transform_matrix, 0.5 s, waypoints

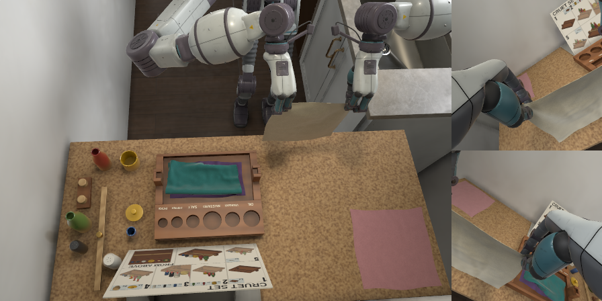R 655 -94 290, 10 1 -99, 99 5 10, 0, tips 21 51 150, 29 69 153, 6 68 152. L 653 124 290, 10 1 -99, -99 -1 -10, 0, tips 21 -50 152, 29 -67 154, 6 -65 153. Base. Camera 1215 -303 1214, -40 4 -91, 3 100 3
right matrix: -0.051 0.994 0.100 0.655 0.999 0.051 0.009 -0.094 0.004 0.100 -0.995 0.290; gripper: 0.000; thumb: 0.021 0.051 0.150; index: 0.029 0.069 0.153; middle: 0.006 0.068 0.152
left matrix: 0.014 -0.995 0.101 0.653 -1.000 -0.013 0.008 0.124 -0.006 -0.101 -0.995 0.290; gripper: 0.000; thumb: 0.021 -0.050 0.152; index: 0.029 -0.067 0.154; middle: 0.006 -0.065 0.153
base: 0.000 0.000 0.000

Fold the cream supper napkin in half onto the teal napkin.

right matrix: -0.051 0.994 0.100 0.655 0.999 0.051 0.009 -0.102 0.004 0.101 -0.995 0.292; gripper: 0.001; thumb: 0.022 0.054 0.149; index: 0.029 0.065 0.152
left matrix: 0.014 -0.995 0.101 0.653 -1.000 -0.013 0.008 0.116 -0.006 -0.101 -0.995 0.295; gripper: 0.001; thumb: 0.022 -0.053 0.151; index: 0.030 -0.063 0.152; middle: 0.006 -0.064 0.153
base: 0.001 0.000 0.000
